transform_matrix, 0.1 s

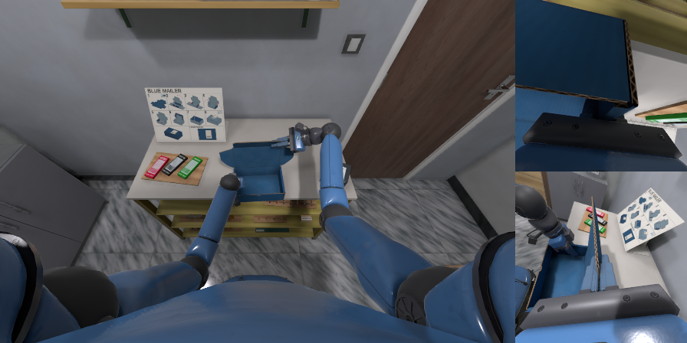R 651 -73 1048, 17 88 -45, 89 5 45, 6. L 594 113 827, 54 3 -84, -5 100 0, 13. Base. Head 0 55. Camera 101 0 1628, 57 0 -82, 0 -100 0
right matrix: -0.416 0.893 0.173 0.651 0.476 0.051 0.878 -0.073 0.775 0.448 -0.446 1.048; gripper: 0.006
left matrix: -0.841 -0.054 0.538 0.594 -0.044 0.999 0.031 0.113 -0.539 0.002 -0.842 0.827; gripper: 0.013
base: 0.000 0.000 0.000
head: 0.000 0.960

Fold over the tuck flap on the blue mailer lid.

right matrix: -0.545 0.801 0.247 0.648 0.469 0.047 0.882 -0.073 0.695 0.596 -0.402 1.044; gripper: 0.000
left matrix: -0.842 -0.050 0.537 0.594 -0.040 0.999 0.031 0.114 -0.538 0.005 -0.843 0.824; gripper: 0.008
head: 0.001 0.960
